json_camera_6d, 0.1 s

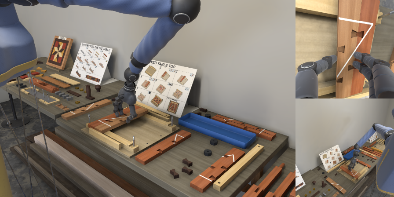R -129 98 1522, -19 82 54, -69 -50 52, 47, tips 0 -34 176, 15 35 179, -15 35 179. Base. Camera 724, -2 -93 -37
{"arm": {"position": [-0.129, 0.098, 1.522], "rotation": [-0.695, 0.280, -0.663, -0.694, -0.503, 0.515], "gripper": 0.047, "thumb": [0.000, -0.034, 0.176], "index": [0.015, 0.035, 0.179], "middle": [-0.015, 0.035, 0.179]}, "base": [0.000, 0.000, 0.000]}

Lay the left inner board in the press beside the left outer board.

{"arm": {"position": [-0.129, 0.098, 1.522], "rotation": [-0.694, 0.280, -0.663, -0.694, -0.503, 0.515], "gripper": 0.055, "thumb": [0.000, -0.038, 0.176], "index": [0.015, 0.039, 0.179], "middle": [-0.015, 0.039, 0.179]}, "base": [0.000, 0.000, 0.000]}
